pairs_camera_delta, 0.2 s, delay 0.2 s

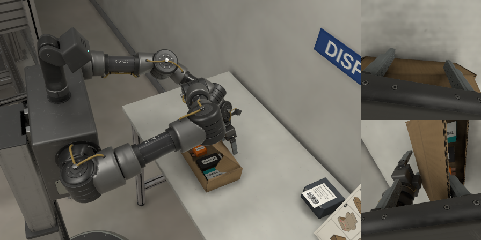R 133 52 1590, 34 51 79, -83 56 0, 81. L 213 110 1753, 24 77 59, 39 48 -78, 100. Base. Camera 2260, 4 -70 -71

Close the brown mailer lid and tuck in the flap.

R: position x=-2 y=-1 z=+0 rotation rx=+0.1 ry=+0.0 rz=-0.3 | L: position x=-4 y=+3 z=+2 rotation rx=+0.0 ry=+0.1 rz=-0.2 | base forward=+0 left=+0 turn_left=+0.0
